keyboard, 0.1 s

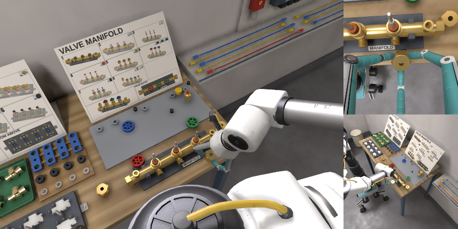R 102 710 347, -15 95 26, 99 16 -4, 30, tips 0 -20 199, 19 12 199, -19 11 199. Base. Camera 769, -3 81 59, 100 3 0

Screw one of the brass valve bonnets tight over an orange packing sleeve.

> r9 s1 i1 q6 l1 x14
